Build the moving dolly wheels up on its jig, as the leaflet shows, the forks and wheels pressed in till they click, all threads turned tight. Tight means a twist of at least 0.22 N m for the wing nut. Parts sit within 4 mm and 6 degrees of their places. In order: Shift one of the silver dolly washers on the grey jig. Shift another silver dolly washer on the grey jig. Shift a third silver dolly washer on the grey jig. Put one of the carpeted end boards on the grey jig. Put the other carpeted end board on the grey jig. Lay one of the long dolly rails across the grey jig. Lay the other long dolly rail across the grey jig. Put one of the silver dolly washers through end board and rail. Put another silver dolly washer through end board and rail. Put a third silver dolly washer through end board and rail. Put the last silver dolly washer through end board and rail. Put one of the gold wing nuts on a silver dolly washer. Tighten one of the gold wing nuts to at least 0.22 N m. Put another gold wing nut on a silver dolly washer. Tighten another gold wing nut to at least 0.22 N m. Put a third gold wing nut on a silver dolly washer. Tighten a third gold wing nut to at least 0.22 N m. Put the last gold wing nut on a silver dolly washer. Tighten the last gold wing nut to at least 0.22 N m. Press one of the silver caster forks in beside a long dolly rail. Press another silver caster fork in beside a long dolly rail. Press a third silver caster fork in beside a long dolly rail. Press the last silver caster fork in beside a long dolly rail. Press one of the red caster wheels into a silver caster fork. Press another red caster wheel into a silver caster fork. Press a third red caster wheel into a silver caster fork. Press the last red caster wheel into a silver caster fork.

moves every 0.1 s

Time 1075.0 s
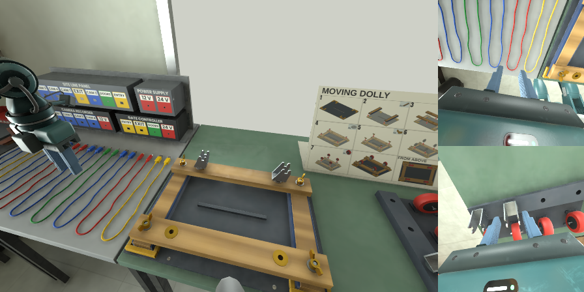C537 R618598289501600499524500597047e633542216 L409580329499600500595501469034e371538266

hold
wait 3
R500510500
R500519500
R500524500
R500524500
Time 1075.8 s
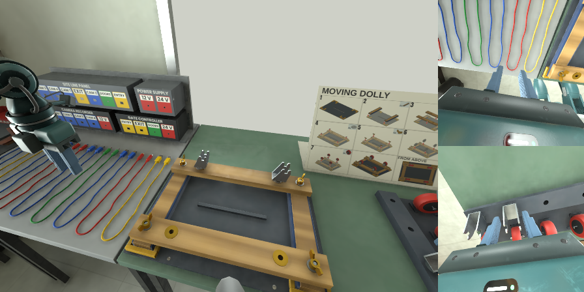C537 R618603289501600499524501597047e633542216 L409580329499600500595501469034e371538266

R499518500
R500511500
hold
hold
R500500500
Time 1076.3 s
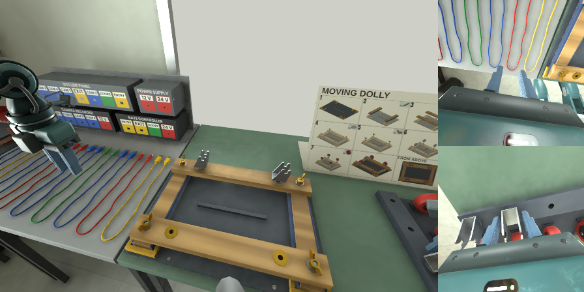C537 R618610289501600499524500597047e633542217 L409580329499600500595501469034e371538266

R500500500500500501460
R500500500500500501460
R500500500500500500460
hold
R499500500500500500460
